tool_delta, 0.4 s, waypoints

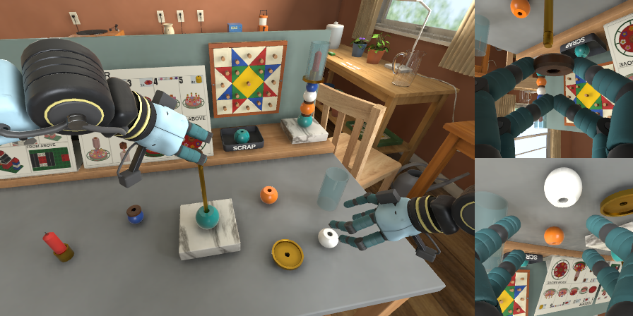R 242 412 302, -49 74 46, -69 0 -73, 57, tips 19 -37 131, 19 36 131, -19 37 131, -19 -37 131. L -79 236 342, 37 71 60, -85 0 53, 29, tips 19 23 131, 19 -23 131, -19 -6 125, -19 6 125. Base. Head -11 38. Camera 504, 0 61 79, 100 0 0

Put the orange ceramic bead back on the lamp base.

R499501500500500500501t500499500i500501500m500500500r500499500 L500501500500500500485t500480493i502531486m500511494r500489494 B502499480
